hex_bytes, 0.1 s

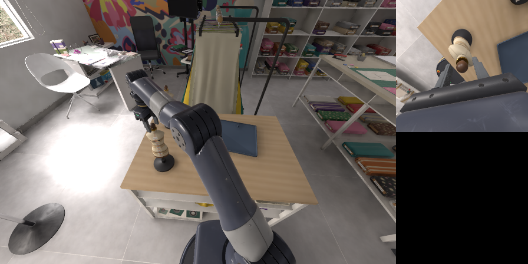R -216 458 491, 1 100 0, 39 0 92, 50. Base. Head 6 45. Camera 1534, 0 71 70, 100 0 0

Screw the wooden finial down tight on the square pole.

7FF7FF7DC8008008008C0800800800800800
